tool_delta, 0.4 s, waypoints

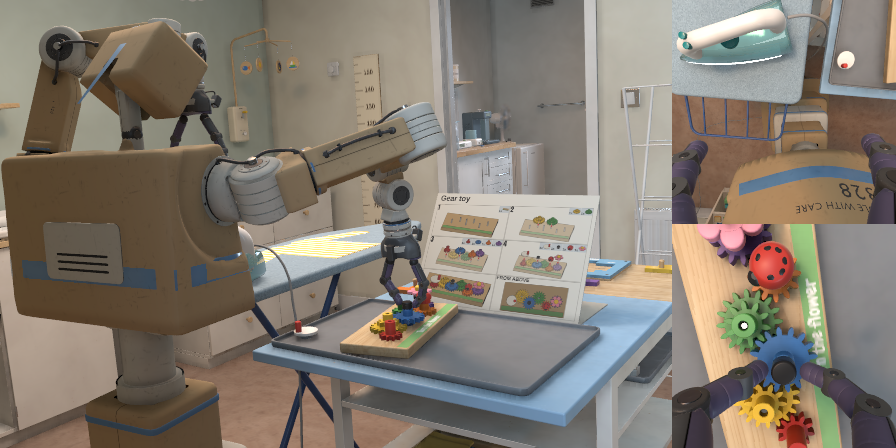R 124 404 1490, 8 99 9, 78 0 -62, 26, tips 0 -21 145, 0 21 146. L -308 76 1565, 0 100 0, 86 0 -51, 126, tips 0 75 146, 0 -74 147. Base. Camera 489, -1 15 99, 100 7 0

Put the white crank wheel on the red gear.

R495488482500499507524t500484501i500516501 L500500500500500500500 B500500500
